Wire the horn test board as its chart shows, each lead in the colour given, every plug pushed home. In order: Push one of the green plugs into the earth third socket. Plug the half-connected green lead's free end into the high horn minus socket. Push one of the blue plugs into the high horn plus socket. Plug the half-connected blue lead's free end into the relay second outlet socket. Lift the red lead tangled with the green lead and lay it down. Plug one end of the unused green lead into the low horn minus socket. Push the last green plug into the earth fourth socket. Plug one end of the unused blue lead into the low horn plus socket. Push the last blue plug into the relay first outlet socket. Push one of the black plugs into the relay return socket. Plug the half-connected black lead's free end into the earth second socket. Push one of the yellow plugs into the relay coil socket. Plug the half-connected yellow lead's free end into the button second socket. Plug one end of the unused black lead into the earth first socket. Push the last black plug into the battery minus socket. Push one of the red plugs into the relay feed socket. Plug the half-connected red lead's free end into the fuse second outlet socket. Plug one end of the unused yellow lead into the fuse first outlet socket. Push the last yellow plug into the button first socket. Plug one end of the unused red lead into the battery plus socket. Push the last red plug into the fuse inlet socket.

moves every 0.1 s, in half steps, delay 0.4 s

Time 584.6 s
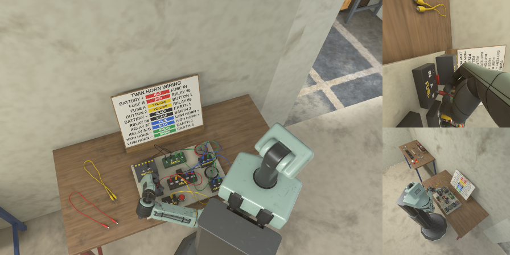C556 R472878415558568545441498581000t521542628i525565631m508554576r486552567e543847355

hold
R500502500t503510496
hold
hold
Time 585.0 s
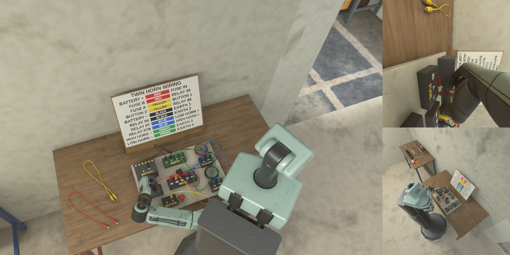C556 R471878413563560548441498581000t521542629i525565631m508554576r486552568e540847355

hold
hold
hold
hold
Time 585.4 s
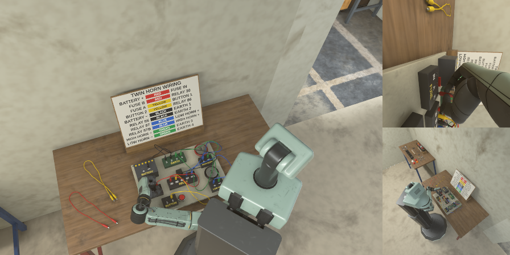C556 R470878413564560549441497580000t521542629i525565631m508554576r486552568e540847355

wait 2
Rt503512495i502487492
Rt504519490i504481487m500500501
R500504500t505523487i503477483
R500504500t506523487i502476482m499500500
